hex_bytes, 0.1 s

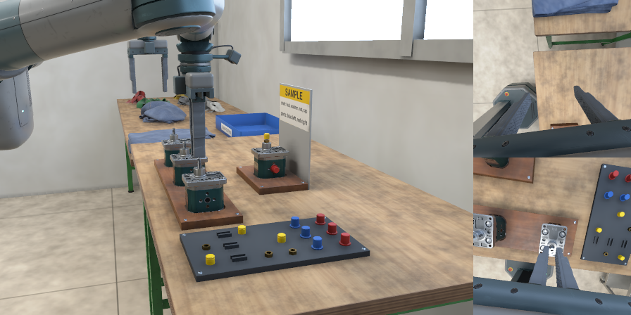R -84 223 938, 0 100 0, 27 0 -96, 15. L -303 155 1584, 0 100 1, 93 0 37, 95. Base. Camera 368, 0 25 97, 100 1 0

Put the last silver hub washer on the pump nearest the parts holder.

801801826800800800FFF800800800800800800428800800800
